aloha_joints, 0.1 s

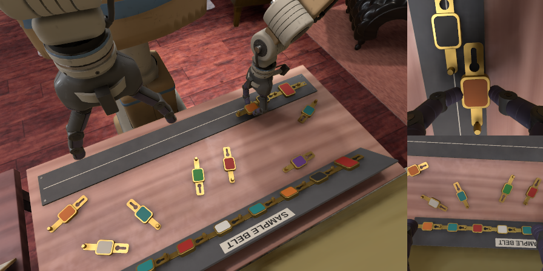R joints 130 2 -116 85 -69 41 82, 399 -93 322, 0 0 -100, 0 100 0, 126, tips 0 -74 146, 0 74 147. L joints 81 42 -111 121 -69 -21 -14, 281 268 48, 1 0 -100, 100 -1 1, 27, tips 0 23 146, 0 -21 146. Torso joints 540. Base. Camera 624 -75 644, -45 23 -86, 44 90 1
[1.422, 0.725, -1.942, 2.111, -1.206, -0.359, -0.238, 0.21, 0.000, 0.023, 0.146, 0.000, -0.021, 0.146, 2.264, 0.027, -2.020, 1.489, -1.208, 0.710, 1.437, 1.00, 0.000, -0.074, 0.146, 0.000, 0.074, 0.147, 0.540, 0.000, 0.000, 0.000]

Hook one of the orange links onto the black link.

[1.409, 0.690, -1.947, 2.136, -1.216, -0.379, -0.174, 0.10, 0.000, 0.000, 0.136, 0.000, 0.012, 0.130, 2.265, 0.026, -2.019, 1.488, -1.209, 0.711, 1.437, 1.00, 0.000, -0.074, 0.146, 0.000, 0.074, 0.147, 0.540, 0.000, 0.000, 0.000]
